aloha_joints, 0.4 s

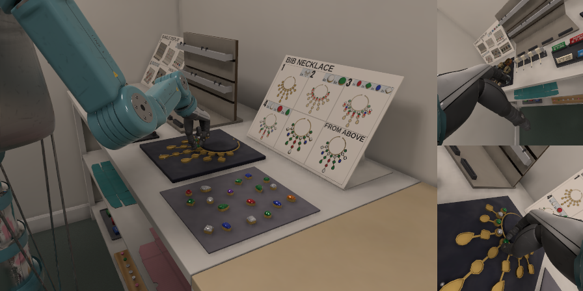R joints 12 28 -22 97 8 -63 37, 479 -280 28, 0 0 -100, 99 -17 0, 3, tips 15 34 124, 16 60 125, 6 44 66. L joints 8 40 -1 143 32 -101 32, 372 283 238, 0 0 -100, -100 0 0, 96, tips 15 12 123, 21 -106 124, 4 -106 125. Torso joints 399. Base. Camera -297 -807 418, 80 47 -39, 51 -86 0
[0.137, 0.690, -0.022, 2.495, 0.560, -1.755, 0.555, 1.00, 0.015, 0.012, 0.123, 0.021, -0.106, 0.124, 0.004, -0.106, 0.125, 0.213, 0.488, -0.385, 1.688, 0.138, -1.098, 0.647, 0.04, 0.015, 0.034, 0.124, 0.016, 0.060, 0.125, 0.006, 0.044, 0.066, 0.399, 0.000, 0.000, 0.000]

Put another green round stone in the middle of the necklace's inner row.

[0.138, 0.690, -0.023, 2.495, 0.560, -1.755, 0.555, 1.00, 0.015, 0.012, 0.123, 0.021, -0.106, 0.124, 0.004, -0.106, 0.125, 0.214, 0.484, -0.387, 1.677, 0.134, -1.089, 0.647, 0.00, 0.015, 0.037, 0.123, 0.016, 0.057, 0.124, 0.006, 0.044, 0.066, 0.399, 0.000, 0.000, 0.000]
